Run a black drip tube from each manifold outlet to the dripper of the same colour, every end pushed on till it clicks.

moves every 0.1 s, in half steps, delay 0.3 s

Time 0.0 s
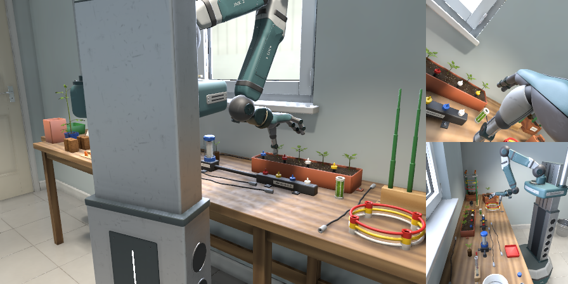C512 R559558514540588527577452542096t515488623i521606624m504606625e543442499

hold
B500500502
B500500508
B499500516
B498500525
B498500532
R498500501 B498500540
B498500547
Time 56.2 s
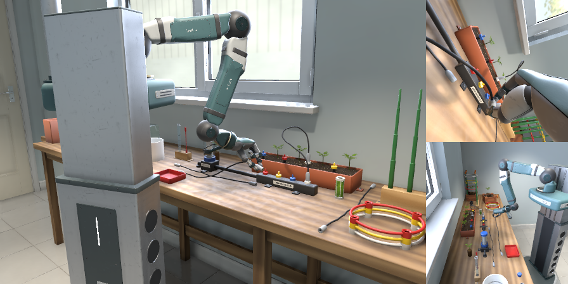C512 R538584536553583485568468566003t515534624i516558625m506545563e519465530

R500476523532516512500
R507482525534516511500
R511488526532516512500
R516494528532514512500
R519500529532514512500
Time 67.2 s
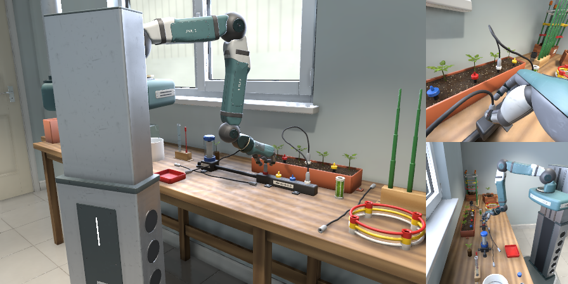C512 R550591562518580558597495477014t515526624i515568625m506543575e516465538

R447476466489494500500
R427484481483484500500
R412496497480476499500
R409500507478472497500
R412500510478470497500
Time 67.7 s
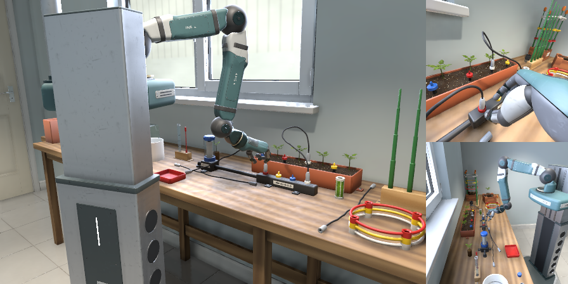C512 R541586555518583553597493478014t515526624i515568625m506543574e516460535

R416500513480468499500
R421502516482468498500
R424502519482468498500
R429500521482466498500
R434500524484466497500
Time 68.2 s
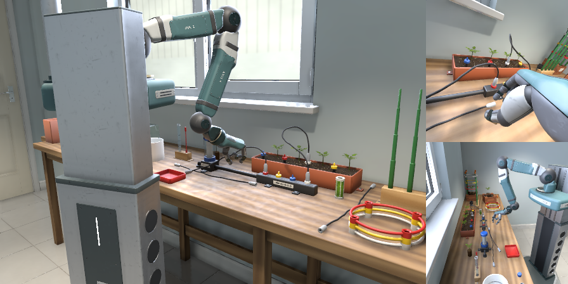C512 R519586555508591541599489504014t515526624i515568625m506543574e512459543

R440500528486466497500
R444500533488466496500
R447500536488466496500
R450502539488466496500
R453502540488466496500
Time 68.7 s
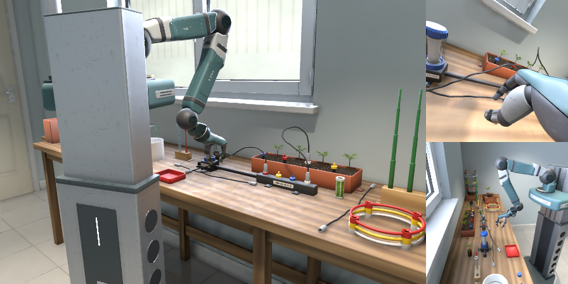C512 R499587561500597526591489539014t515526624i515568625m506543574e505459555

R452502538488466496500
R452504538490466495500
R454506538490466495500
R455506540489464493500
R459506545489464493500
